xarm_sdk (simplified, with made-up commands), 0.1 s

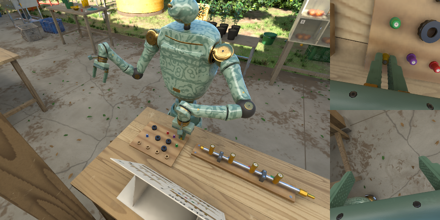R 409 -501 142, 48 0 -88, 0 -100 0, 110. L 420 223 29, 1 -1 -100, 11 -99 1, 11. Base. Camera 967 521 791, -59 -45 -67, -60 80 0
right.set_servo_cartesian([409.2, -501.4, 142.4, -179.8, -28.8, -0.1])
right.set_gripper_position(850)
left.set_servo_cartesian([419.7, 222.7, 29.1, 179.6, -0.3, 6.5])
left.set_gripper_position(84)
base.move(0.0, 0.0, 0.0)

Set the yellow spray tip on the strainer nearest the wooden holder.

right.set_servo_cartesian([409.1, -501.4, 142.7, -179.8, -28.8, -0.1])
left.set_servo_cartesian([420.0, 222.6, 37.7, 179.6, -0.3, 6.5])
left.set_gripper_position(62)
base.move(0.0, -0.1, 0.0)
